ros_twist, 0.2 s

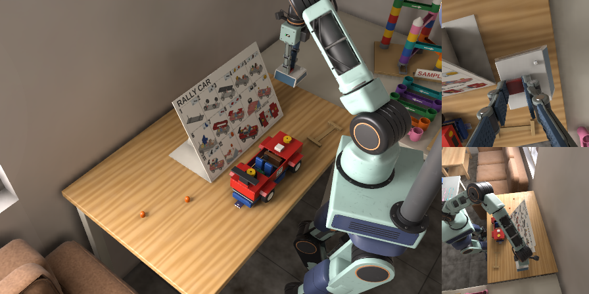R 307 -494 172, 1 -1 -100, -38 -93 0, 25. Base. Camera 192 845 1138, 18 -66 -73, -96 -28 1

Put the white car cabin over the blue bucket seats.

twist: {linear: {x: -0.154, y: 0.185, z: 0.023}, angular: {x: 0.00, y: -0.01, z: -0.02}}
gripper: {position: 0.015}
cmd_vel: {linear: {x: 0.000, y: 0.000}, angular: {z: 0.00}}
